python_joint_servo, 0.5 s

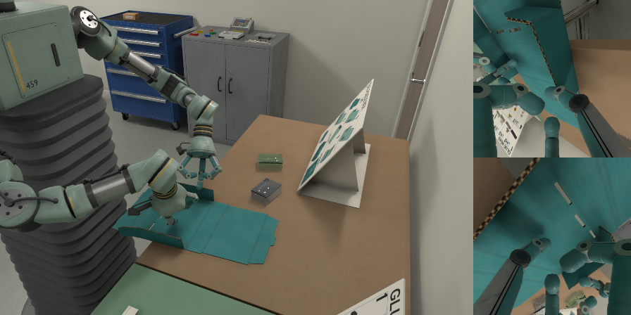R joints 49 19 -57 82 103 -105 -28, 487 -26 37, -14 38 -91, -33 85 40, 16, tips 0 -10 151, 17 9 108, -16 10 109. L joints 33 38 -46 101 90 -72 -12, 497 103 55, 22 -63 -74, -25 70 -67, 11, tips 0 -3 145, 16 -10 108, -16 -10 108. Torso joints 487. Base. Camera 926 -646 688, -32 79 -53, 92 38 1
right.servo_j([0.855, 0.325, -0.995, 1.434, 1.800, -1.836, -0.490])
right.gripper.move(0.016)
right.move_thumb(0.000, -0.010, 0.151)
right.move_index(0.017, 0.009, 0.108)
right.move_middle(-0.016, 0.010, 0.109)
left.servo_j([0.585, 0.661, -0.802, 1.763, 1.577, -1.260, -0.207])
left.gripper.move(0.011)
left.move_thumb(0.000, -0.003, 0.145)
left.move_index(0.016, -0.010, 0.108)
left.move_middle(-0.016, -0.010, 0.108)
torso.move(0.487)
base.move(0.000, 0.000, 0.000)

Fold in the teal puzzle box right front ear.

right.servo_j([0.922, 0.444, -1.029, 1.695, 1.873, -1.891, -0.110])
right.gripper.move(0.010)
right.move_thumb(0.000, 0.000, 0.147)
right.move_index(0.017, 0.009, 0.109)
right.move_middle(-0.017, 0.010, 0.109)
left.servo_j([0.578, 0.654, -0.803, 1.746, 1.571, -1.255, -0.222])
left.gripper.move(0.019)
left.move_thumb(0.000, 0.015, 0.153)
left.move_index(0.016, -0.010, 0.109)
left.move_middle(-0.017, -0.010, 0.109)
